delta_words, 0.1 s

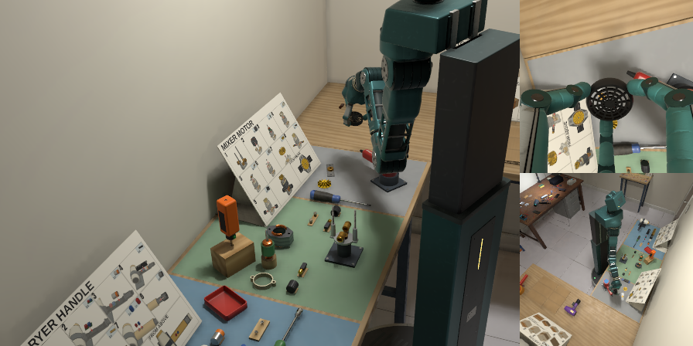R 253 929 1870, -5 94 34, 39 33 -86, 52, tips 0 -30 152, 32 18 152, -32 18 152. Base. Camera 1134, -4 52 85, 100 8 0

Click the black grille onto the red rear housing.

R right 35 up 7 near 40 tipnear 6 tipright 1 close 15t500515495i481489493m519489493 B500500500
